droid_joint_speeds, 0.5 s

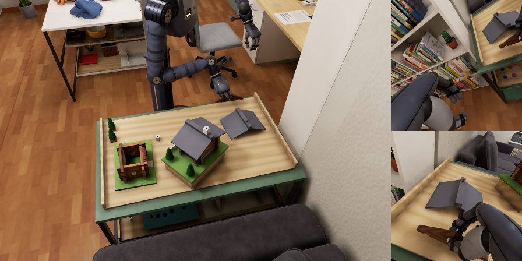R joints -6 13 -39 112 -33 -81 103, 419 -112 85, 32 24 -91, 60 -80 0, 7, tips 15 35 124, 24 57 125, 6 57 125, -9 40 62, -21 39 56. L joints 52 73 -79 130 42 -47 39, 419 220 217, 0 0 -100, -86 51 0, 24, tips 15 -27 124, 24 -66 125, 6 -66 125, -10 -40 66, -21 -39 60. Torso joints 793. Base. Camera 761 -1305 1144, -28 61 -74, 91 42 -1

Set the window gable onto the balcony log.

[0.00, 0.25, 0.50, 0.52, 0.36, -0.36, -0.15, 1.00, 0.000, 0.000, 0.000, 0.000, 0.000, 0.000, 0.000, 0.000, 0.000, -0.002, 0.002, -0.008, -0.002, 0.001, -0.005, 0.00, 0.00, 0.00, 0.00, 0.00, 0.00, 0.00, 0.75, 0.000, 0.000, 0.000, 0.000, 0.000, 0.000, 0.000, 0.000, 0.000, 0.000, 0.000, 0.000, 0.000, 0.000, 0.000, 0.000, 0.000, 0.000, 0.000]
